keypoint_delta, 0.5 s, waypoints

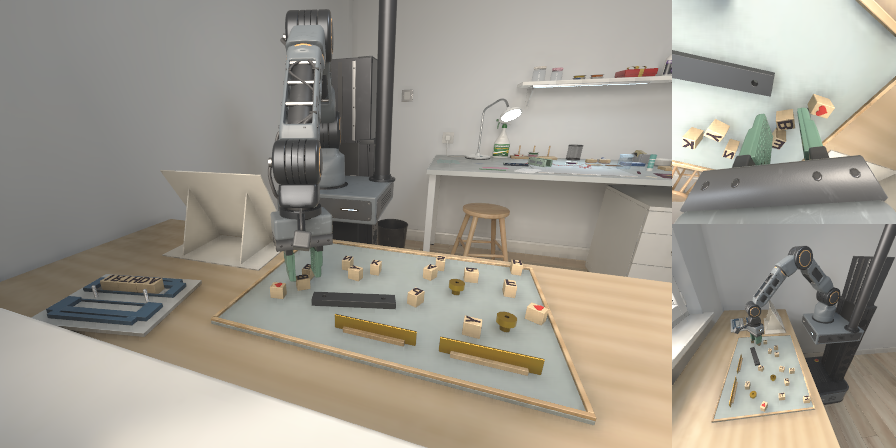R -61 260 507, 0 100 0, -95 0 -30, 34. Base. Camera 312, 0 33 94, 100 1 0

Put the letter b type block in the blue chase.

R500521500500501500500501500 B500500500
